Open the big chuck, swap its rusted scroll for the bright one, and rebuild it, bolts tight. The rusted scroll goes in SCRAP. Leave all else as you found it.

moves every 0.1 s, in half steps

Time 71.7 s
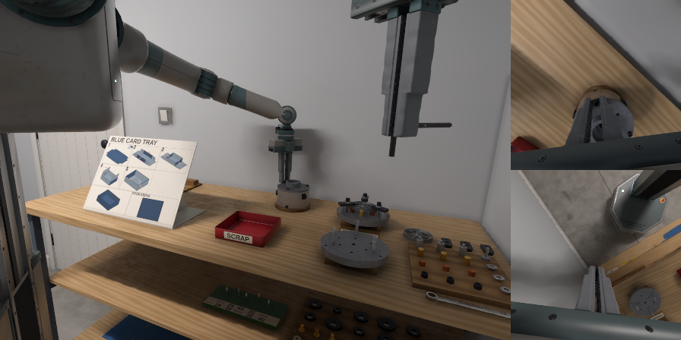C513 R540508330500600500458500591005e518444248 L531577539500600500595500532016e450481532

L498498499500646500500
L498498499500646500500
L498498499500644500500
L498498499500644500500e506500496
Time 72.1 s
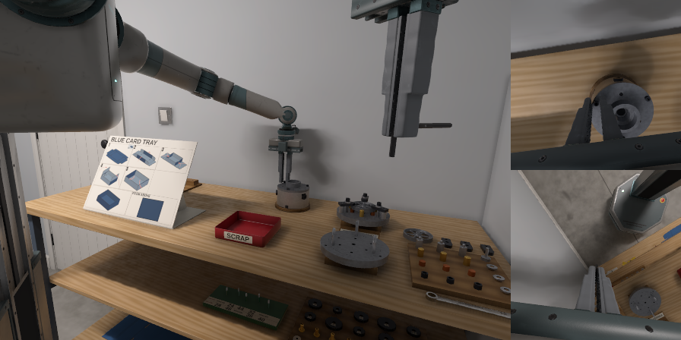C513 R540509330500600500458500591005e518444248 L531577539500600500591500459016e451481532

L498498499500644500500
L498498499498632499500
L498498499498590499500
L498498499501544498484
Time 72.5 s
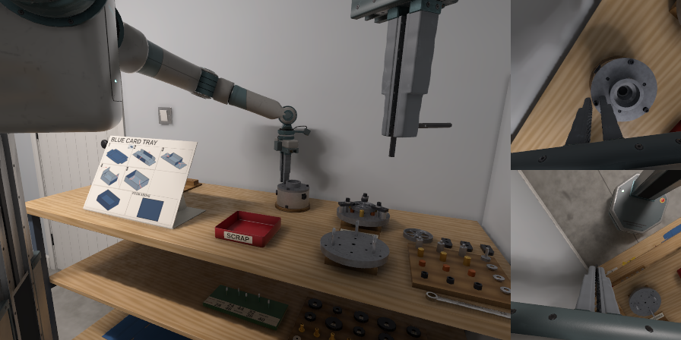C513 R540509330500600500458500591005e518444248 L531577539500600500528500404016e451481532

hold
L496498499500502500500
hold
L497498501500486500500
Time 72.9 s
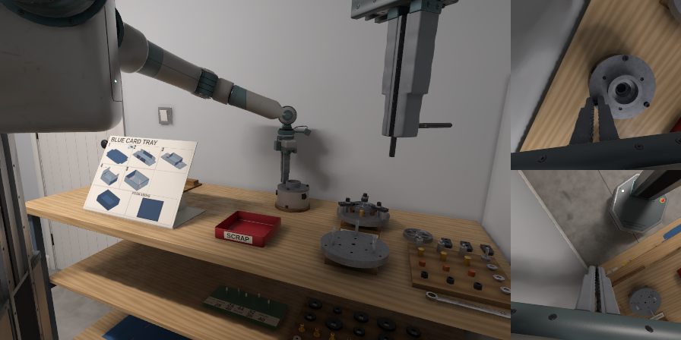C513 R540509330500600500458500591005e518444248 L531577539500600500522500403009e450481532

L497498501500442500500e506500496
L497498501500398500500
L497498501500368500500e506500496
L497498501500358500500
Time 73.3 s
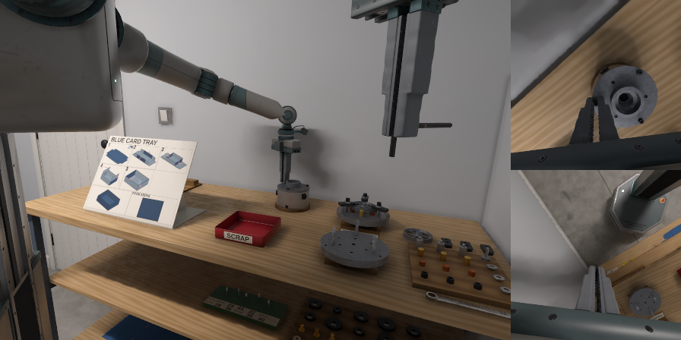C513 R540509330500600500458500591005e518444248 L531577539500600500564500423009e450481532

L497498501500356500500
L497498501500356500500e508500497
L497498501500356500500
L497498501500356500500
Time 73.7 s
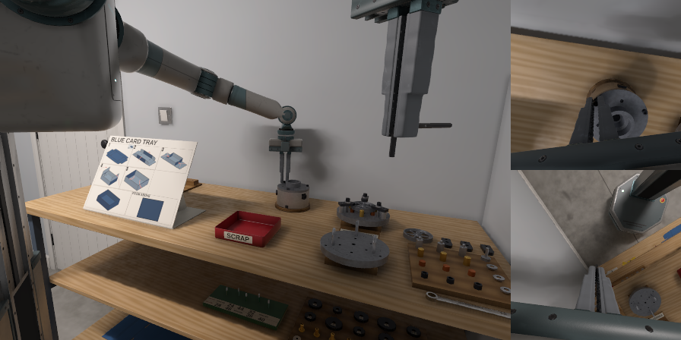C513 R540509330500600500458500591005e518444248 L531577539500600500599500486009e450480532

L497498501500354500500
L497498501500354500500e508502497
L497498501499354502500
L497498501499356502500
